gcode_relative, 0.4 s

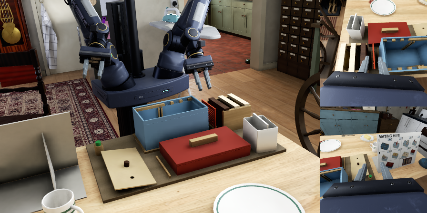R 445 -367 1050, 76 -44 -48, -40 -90 18, 40. L 533 46 936, 64 -14 -75, -26 -96 -4, 26. Camera 1518 -647 1364, -83 41 -39, 47 88 -7

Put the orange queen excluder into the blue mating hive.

T1 G91 G1 X21.7 Y-11.4 Z-48.5 A7.5 B6.5 C-12.5 S40.2
T2 G91 G1 X-3.7 Y1.8 Z-2.2 A-0.6 B5.8 C6.0 S26.1
